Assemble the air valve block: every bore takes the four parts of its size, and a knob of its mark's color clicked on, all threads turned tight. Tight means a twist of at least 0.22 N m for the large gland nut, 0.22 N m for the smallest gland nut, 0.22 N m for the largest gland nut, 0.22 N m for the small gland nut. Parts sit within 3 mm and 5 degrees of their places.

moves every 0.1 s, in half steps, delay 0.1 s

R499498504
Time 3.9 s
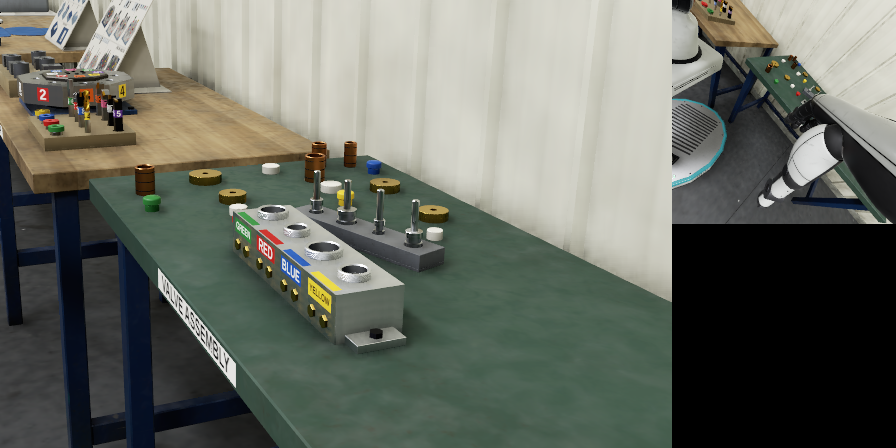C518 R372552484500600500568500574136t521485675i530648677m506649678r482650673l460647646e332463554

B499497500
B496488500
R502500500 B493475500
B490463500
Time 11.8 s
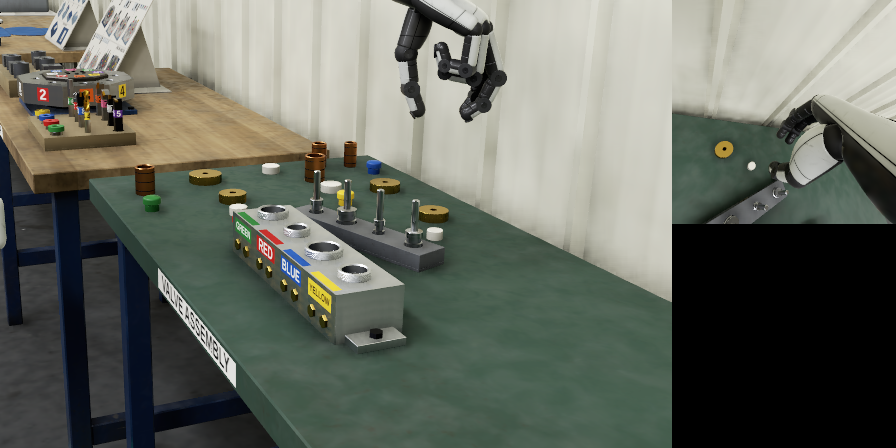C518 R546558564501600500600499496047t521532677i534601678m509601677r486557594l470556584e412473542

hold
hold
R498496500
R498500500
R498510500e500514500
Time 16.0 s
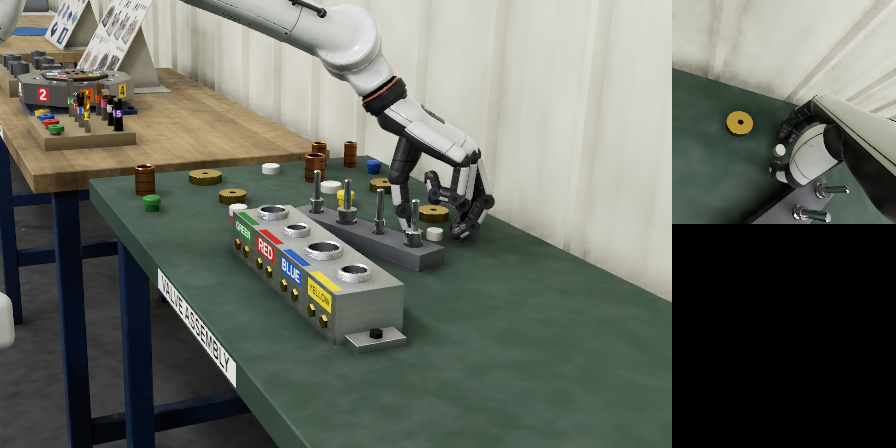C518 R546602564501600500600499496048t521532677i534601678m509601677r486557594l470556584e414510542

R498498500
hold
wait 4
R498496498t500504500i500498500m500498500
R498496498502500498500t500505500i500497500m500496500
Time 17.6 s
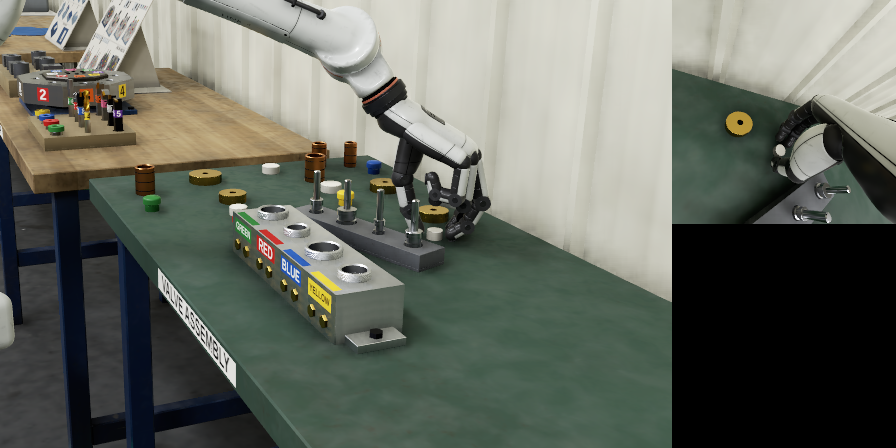C518 R546602564501600501600499496027t522543677i534593678m509590677r486557594l470556584e414510542

Rt500504500i500497500m500496500
Rt499504500i500497500m500496500
Rt499504500i500496500m500496500
Rt500499500m500501500
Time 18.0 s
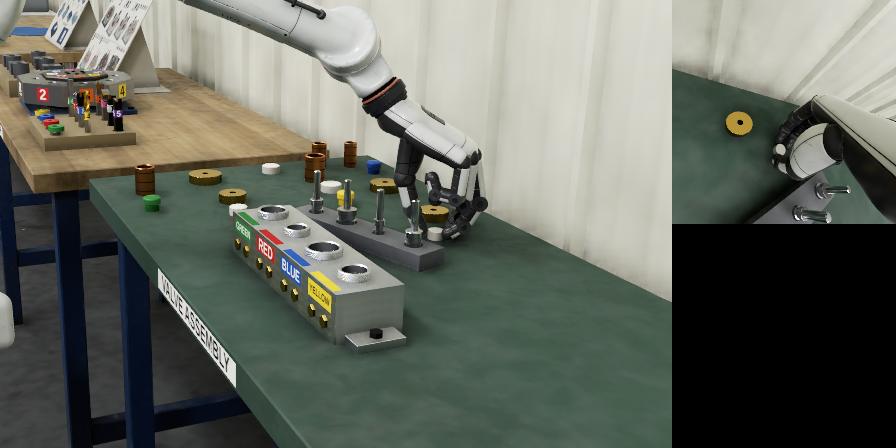C518 R546602564501600501600499496018t522548677i534589678m509586678r486557594l470556584e414510542

R498498500i500496501
Ri500496501
Ri500495500
Rt500503499i500498499m500499500
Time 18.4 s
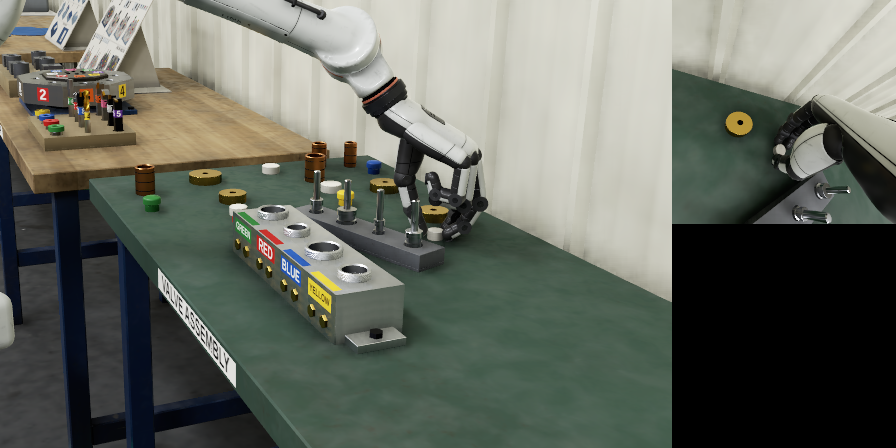C518 R546602564501600501600499496019t521546677i534584679m509587678r486557594l470556584e414510542

Rt500507498i499498498m500498499r500500497l501500498
Ri499499499r500500496l501501496
Rt501505499i499498499r500500496
Rt501505499i500496499r500500496l500501496
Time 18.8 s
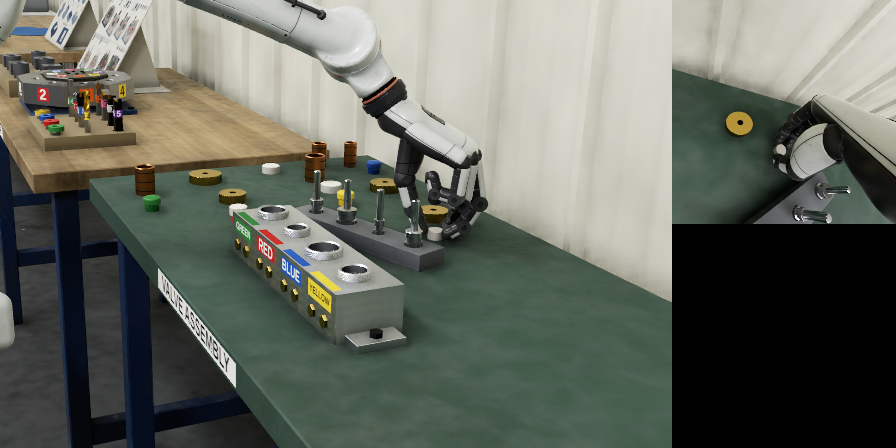C518 R546602564501600501600499496016t521548676i533585678m509586677r486557590l470556581e414510542

Rt501506499m500498499r500500496l500501497
Rr500501496l500501497
Ri499496499r500501496l501501497
Rr500501496l500501497
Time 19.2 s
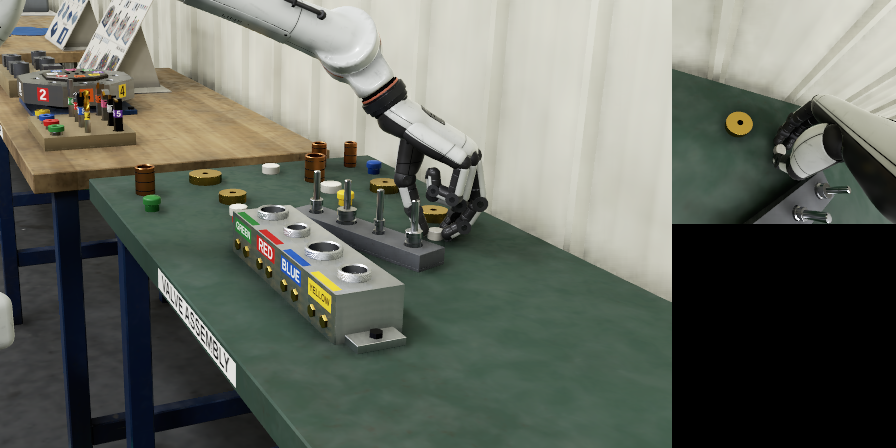C518 R546602564501600501600499496015t521548676i534584678m509586677r486558585l470558577e414510542

Rr499501497l500501497
R498496500
R498492500r499502498l500500498
R496484499
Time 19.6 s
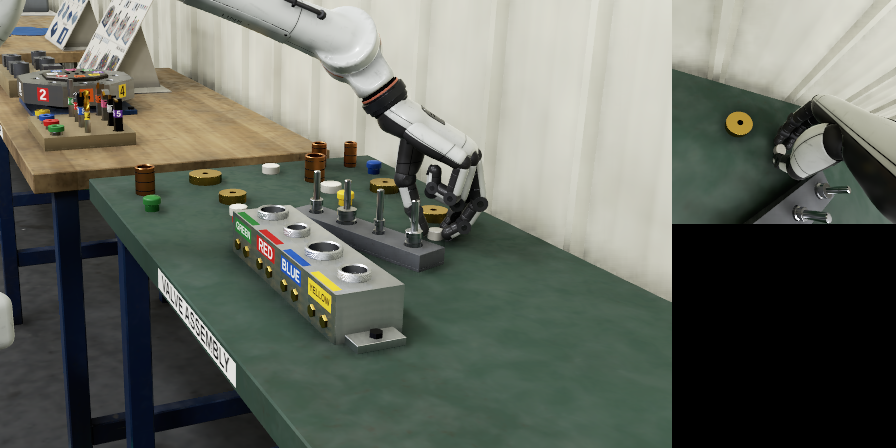C518 R546602564501600501600499496015t521548676i534584678m509586677r486558582l469559574e414510542

R494466497
R493446495
R484428486
R471418476500498500500
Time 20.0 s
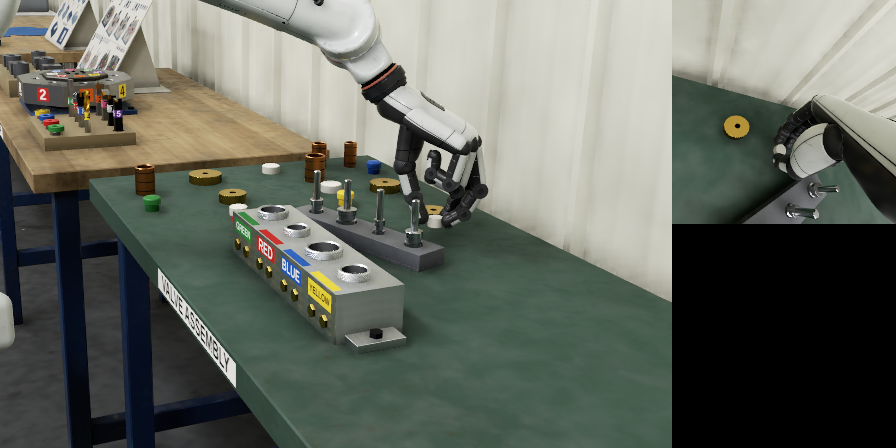C518 R544591562501600501600499496015t521548676i534584678m509586677r485560581l469559573e410507541

R453420462t502506498m500497499r500501499
R438430450500498502500t502507498i499495499l501501500
R425448440500498502500t502508498
R418464435t502509498i499494498m500497499r500501499
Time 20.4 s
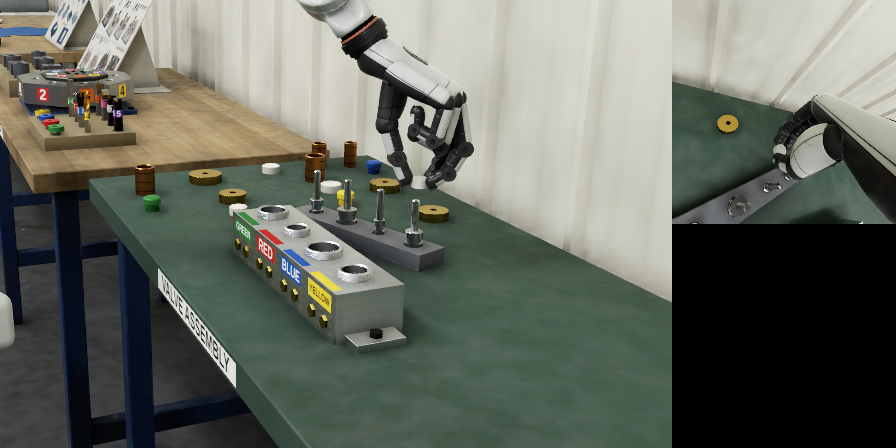C518 R535577554502600500600498498015t521548676i534584678m509586677r486561580l469559573e396499536

R416482431500498502500m500496499
R414492428
R414504428499498504500
R418512433499498504500
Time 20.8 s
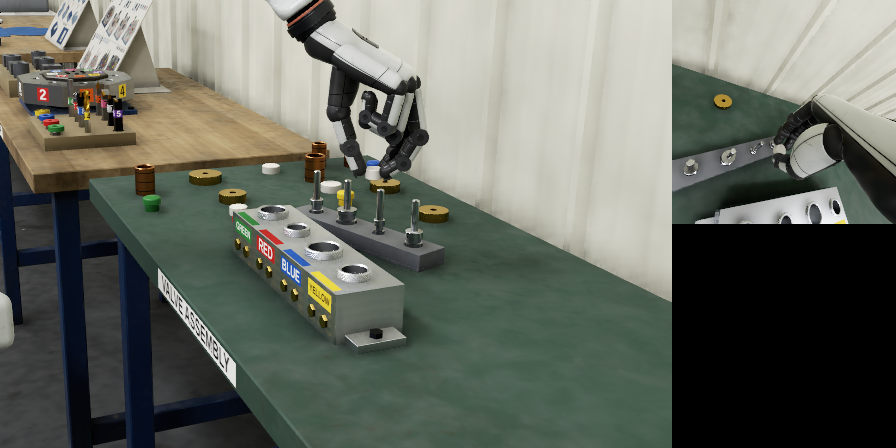C518 R517574539503600501600497499015t522548676i534584678m509585677r486561580l469560573e378493532

R423520438
R431524445
R445526455
R460526467500498502500
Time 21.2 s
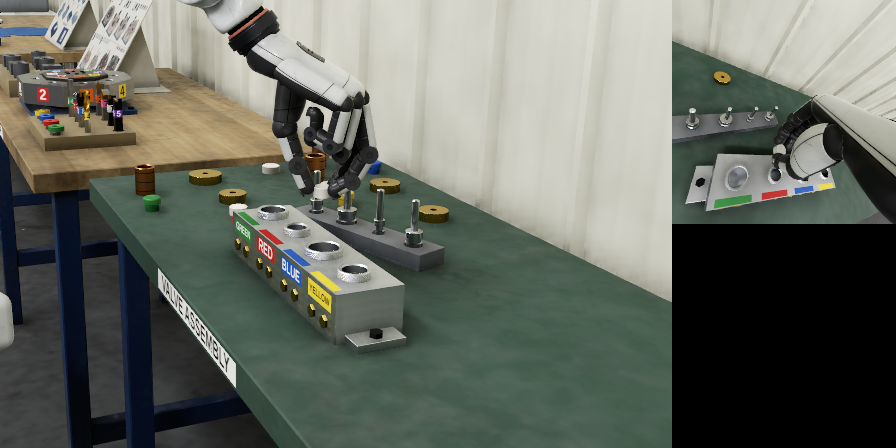C518 R500579524502600501600498500015t522548676i534584678m509585677r486561580l469560573e366491532

R475522479
R485514488i499495499m500497499
R493508495
R496506498t501506498i499496499m500498499
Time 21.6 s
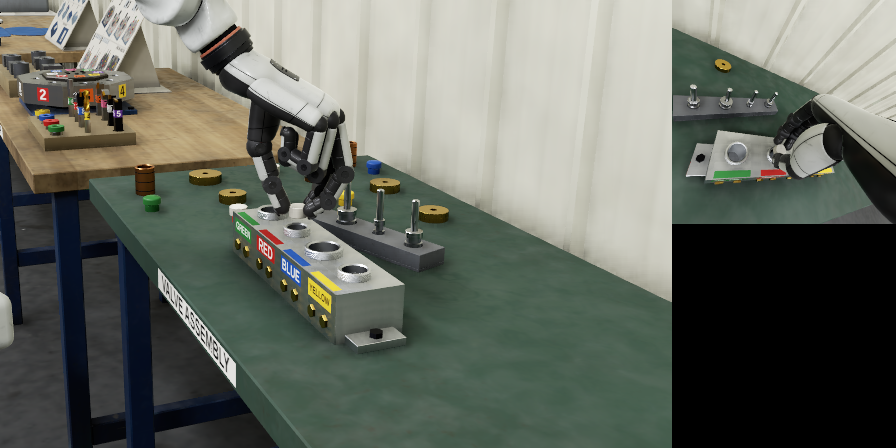C518 R497582521502600501600498501015t522549676i534584678m509585677r486561580l469560573e365491532

R498502500498500502500
hold
hold
hold
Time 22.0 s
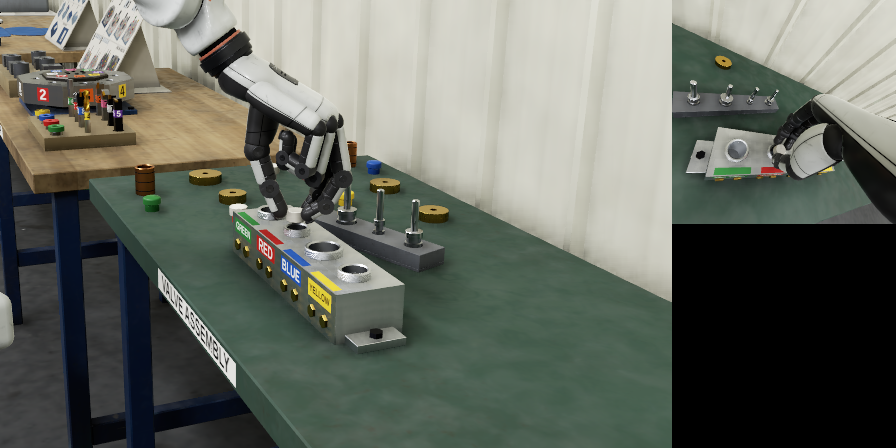C518 R497583521501600500600499501015t522548676i534584678m509585677r486561580l469560573e365491532

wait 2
R502500502
hold
R500500502
hold
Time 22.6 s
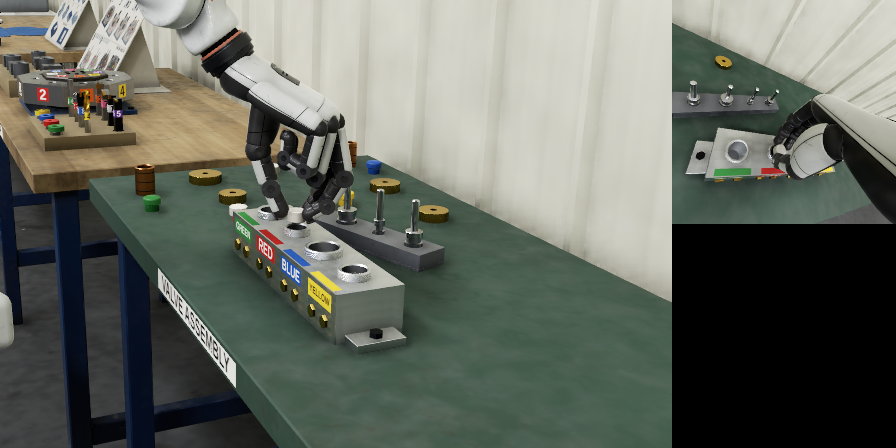C518 R497583521501600500600499501015t522548676i534584678m509585677r486561580l469560573e365491532

hold
R500502500
R500506500
R500510500
R500510500
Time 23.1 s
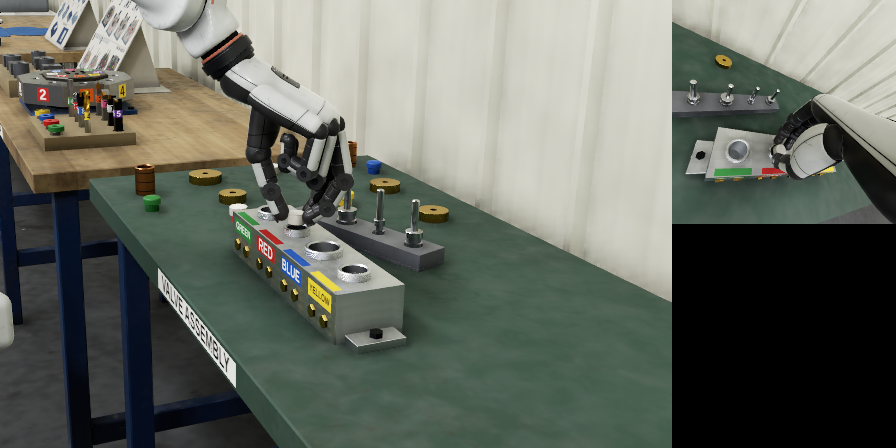C518 R497584521501600500600499501015t522548676i534584678m509585677r486561580l469560573e366491532

R498508500
R498504502
hold
Rt501508498i499495498m500497499
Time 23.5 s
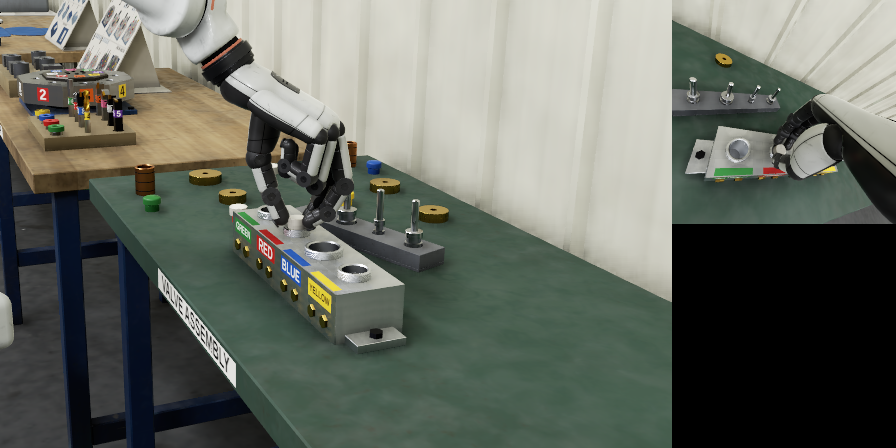C518 R497585521501600500600499501015t522548676i534584678m509585677r486561580l469560573e366491532

R498502500502500500500t501509498
hold
Rt501510497
Rt501507498i499496499
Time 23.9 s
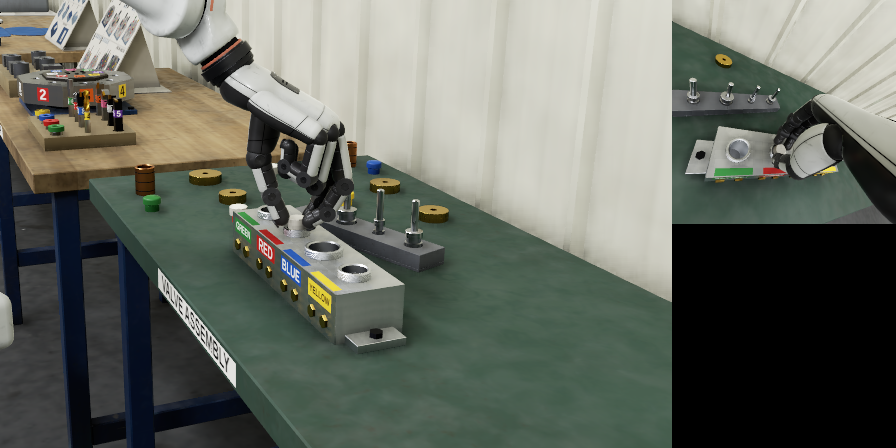C518 R497585521501600500600499501015t522548676i534584678m509585677r486561580l469560573e366491531

R498504502t500502500i500499500m500499500
R498504502500498500500t500499500i500501500m500501500
Rt500499500i500501500m500502500
R498504500t500499500i500502500m500503501
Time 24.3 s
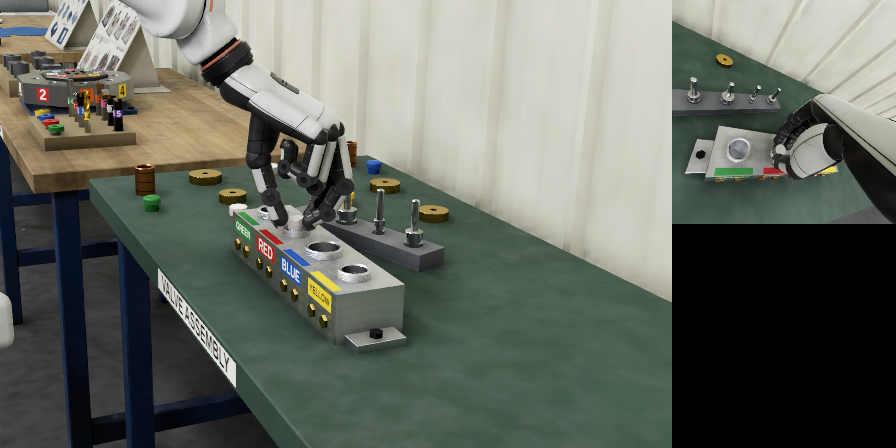C518 R497586521502600500600498501018t522546677i534585678m509585676r486561580l469560573e366491531

R500504500t500498500i500503500m500504501
Rt500494500i500507500m500508501r500499502l500499502
Rt500492500i500508500m500512502r500500505l499500504
Rt500495500m500513503r500497507l501497507
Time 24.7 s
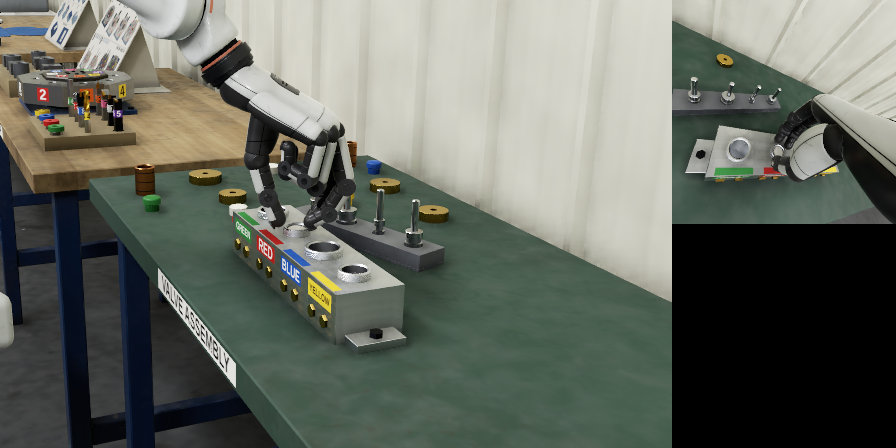C518 R497586521501600500600499501033t521539677i534593678m509595677r486560584l468559576e366491531

Rm500505501r500499506l501499504
Rm500498500r500496506l502497505
Rr500498505l501498504
Rt500497500i500503500m500501500r500499504l501498504
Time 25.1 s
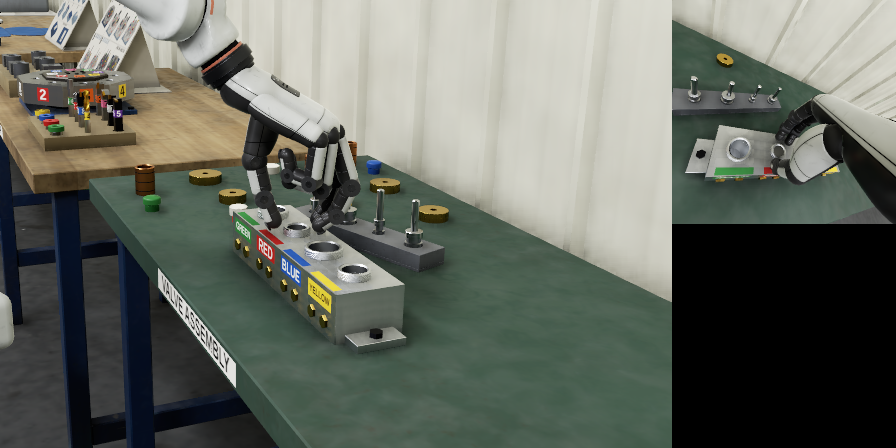C518 R497586521501600501600499501035t521539677i534594678m509595678r486557591l470555582e366491531

R498494502t500492500i500508500m500507500
R498488504t500491500i500508500m500508500r500500502l500500502
R500476514r500500501l500501501
R503466527t500498500
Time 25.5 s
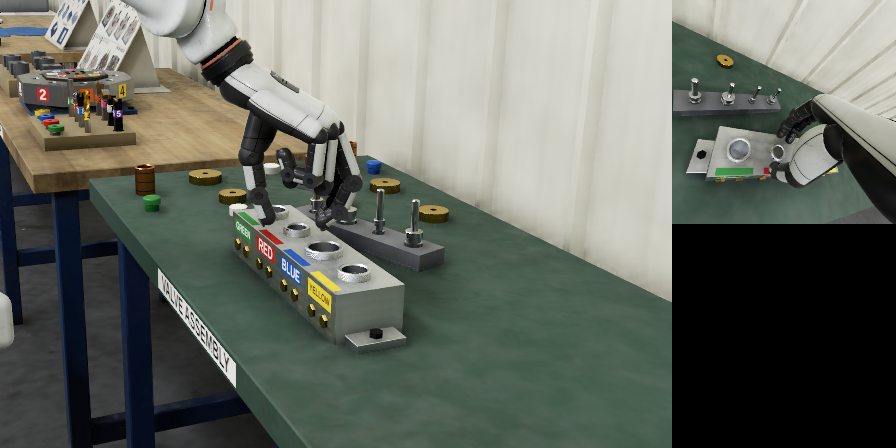C518 R497584523501600501600499501052t521530677i534603678m509603678r486557594l470555585e365491532

R505462551
R507466573
R509476590500498500500
R512482598500498500500
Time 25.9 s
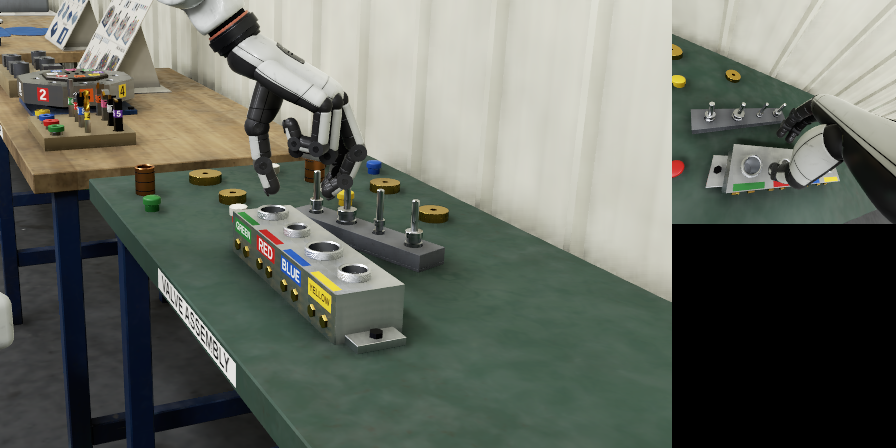C518 R499577537501600500600499502053t521529677i534603678m509604678r486557594l470556585e364491533

R511490604
R513494604500498500500
R511500604
R511504604
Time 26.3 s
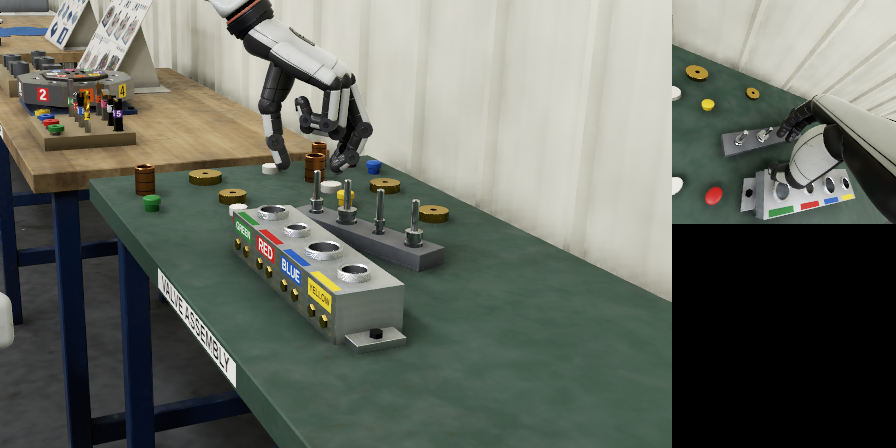C518 R501576563501600499600499503053t521529677i534603678m509604678r486557594l470556585e368491534

R511508602
R511510602
R511512602
R509516604502498500500
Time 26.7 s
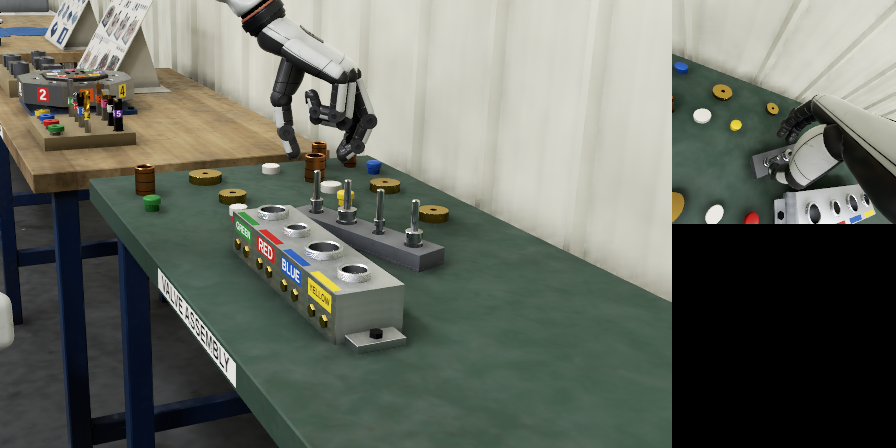C518 R504578585501600499600499503053t521529677i534603678m509604678r486557594l470556585e376492539

R509520600
R510524598502498498500
R510528598
R510532594
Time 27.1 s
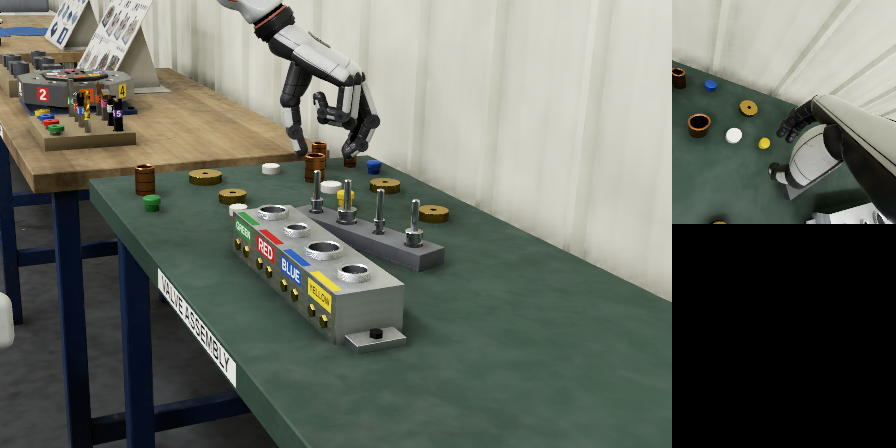C518 R505583605500600500600500503053t521529677i534603678m509604678r486557594l470556585e385496548

R510536582
R507540571502498498500
R504540551
R502534531
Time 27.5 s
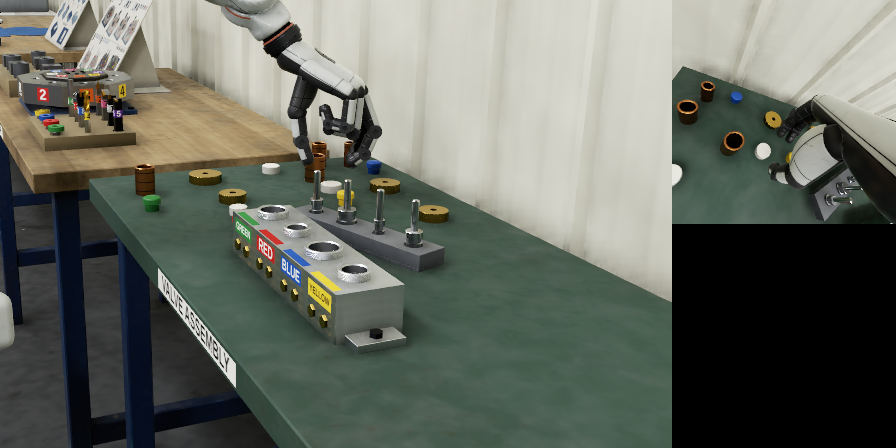C518 R507593621501600500600499504053t521529677i534603678m509604678r486557594l470556585e392500556

R500526514
R499516504
R498510500
R500504498
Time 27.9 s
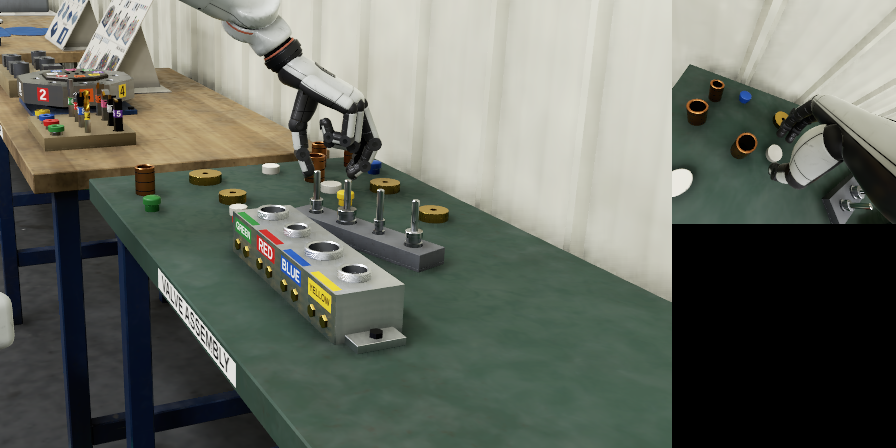C518 R507597623501600500600499504053t521529677i534603678m509604678r486557594l470556585e394502558

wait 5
R498498498
hold
R498498498
R498498498
hold
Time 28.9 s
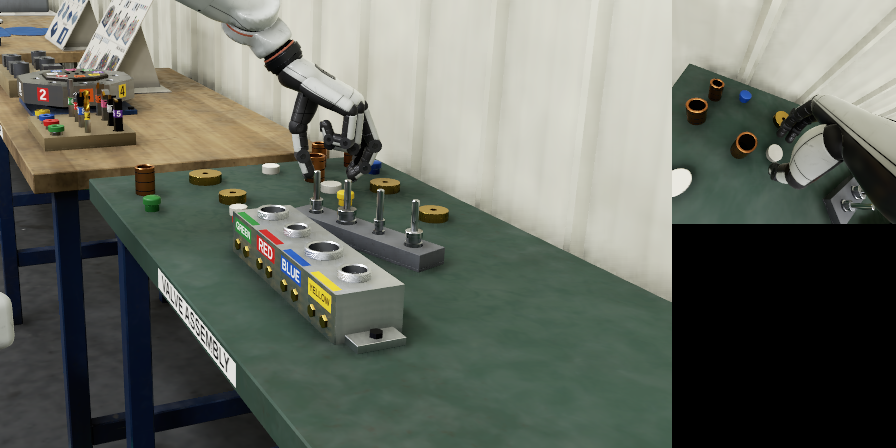C518 R507597623501600500600499504053t521529677i534603678m509604678r486557594l470556585e394502558

R498500498t500504500i500496500m500497500
R498510498t500506500i500494500m500495500
R500522500t500506500i500494500m500495500
R500524500t500505500i500494500m500495500
R498514500t500504500i500494500m500495500
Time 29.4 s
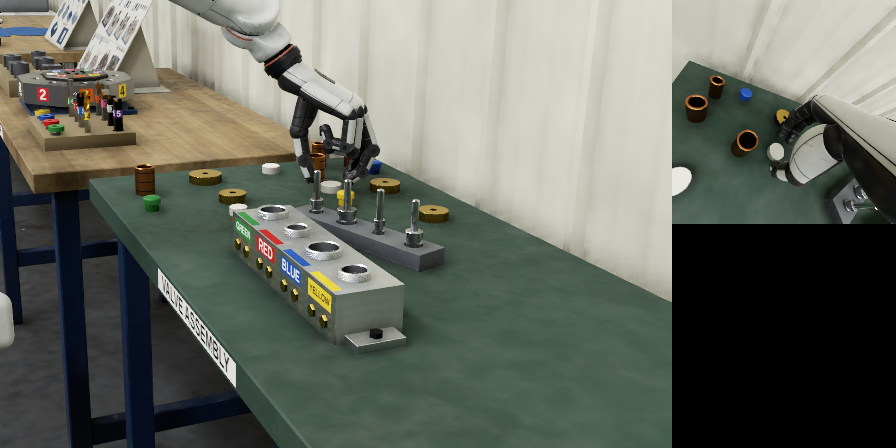C518 R508601623501600500600499504039t521536677i534596678m509598678r486557594l470556585e395502559

R498504498500500500500t500504500i500494500m500495500
Rt500504500i500494500m500495500
Rt500505500i500494500m500495500
Rt500500499i499499500m500495500
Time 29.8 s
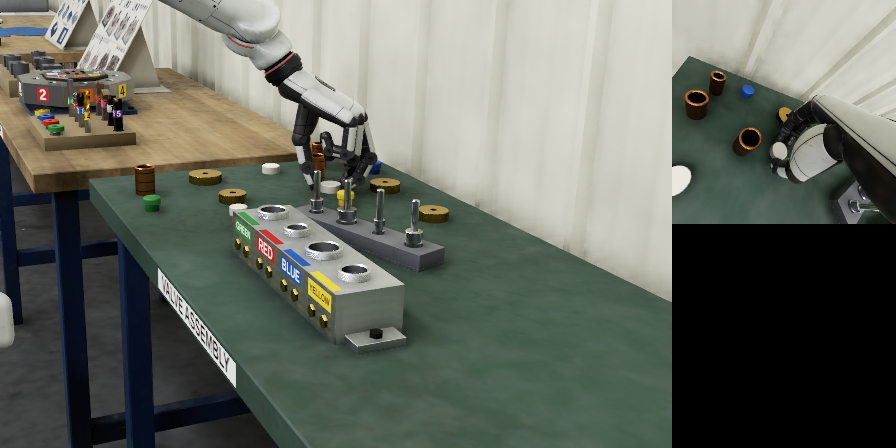C518 R508602623501600500600499505030t521540677i534590679m509591678r486557594l470556585e395502559

Rt500499499m500495500
Rt500505499i499495499m500500499
Rt501511499i500494499m500500499r500501497l500500498
Rt501512498m500499499r500500496l501500496
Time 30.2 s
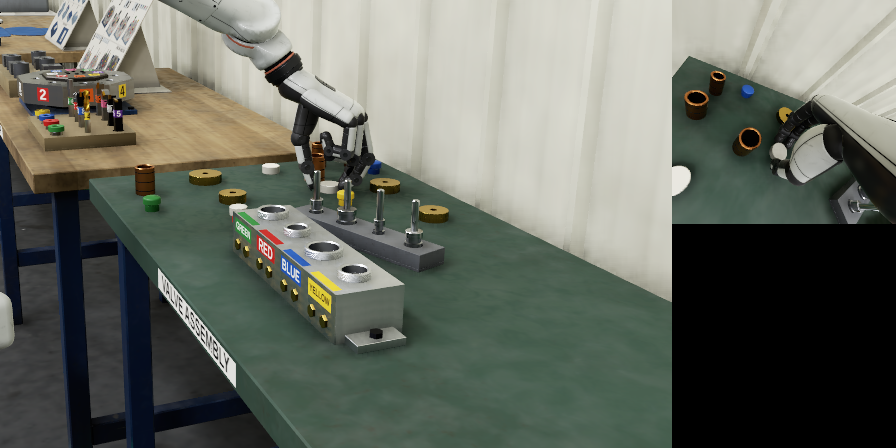C518 R508602623501600500600499504029t521539677i534589679m509590678r486557593l470556584e395502559

Rt501510498i499494498r500500496l501501496
Rm500497499r500500496l501501496
Rr500500496l501501497
Rr500501496l501501497
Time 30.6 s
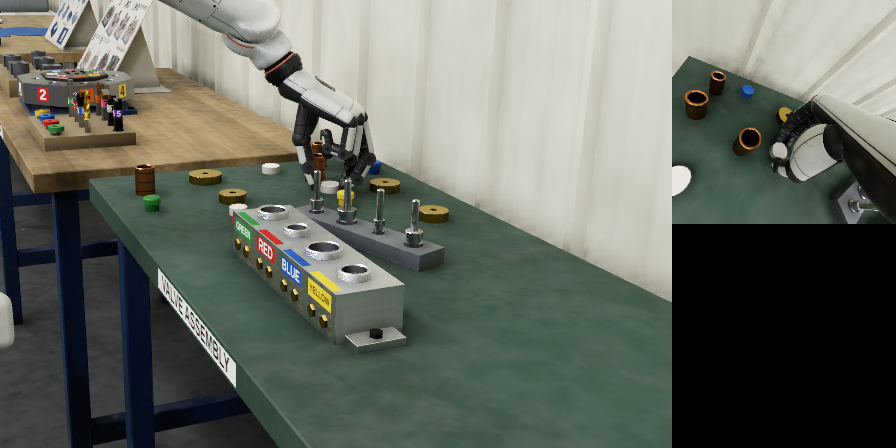C518 R507602623501600500600499504028t521540677i534589679m509590678r486557587l470557579e395502559

Rr500501496l500501497
Ri499493498r500501496l500501497
Rt502510498r499501496l500501497
R498492500r499501497l500501497
